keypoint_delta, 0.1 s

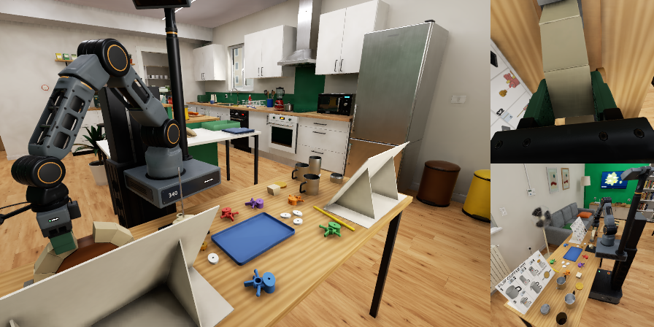R -454 363 480, 2 100 2, -63 0 78, 45. Base. Camera 1286, 0 32 95, 100 0 0

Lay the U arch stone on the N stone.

R500500500513500484487500516 B500500500
